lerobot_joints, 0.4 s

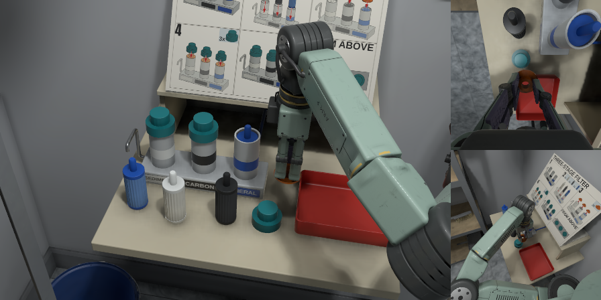R joints -82 107 61 124 60 103 119, 552 86 147, 1 0 -100, 20 -98 0, 25. Torso joints 557. Base. Camera 398 799 791, 28 -71 -65, -93 -38 1
{"j1.pos": -82.0, "j2.pos": 106.7, "j3.pos": 61.2, "j4.pos": 124.1, "j5.pos": 59.7, "j6.pos": 102.6, "j7.pos": 118.8, "grip.pos": 21, "t1.pos": 557.4, "forward.pos": 0.0, "left.pos": 0.0, "turn_left.pos": 0.0}

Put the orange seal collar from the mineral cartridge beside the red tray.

{"j1.pos": -100.0, "j2.pos": 102.9, "j3.pos": 63.4, "j4.pos": 137.2, "j5.pos": 61.6, "j6.pos": 97.8, "j7.pos": 128.4, "grip.pos": 19, "t1.pos": 557.8, "forward.pos": -0.2, "left.pos": 0.0, "turn_left.pos": 0.0}
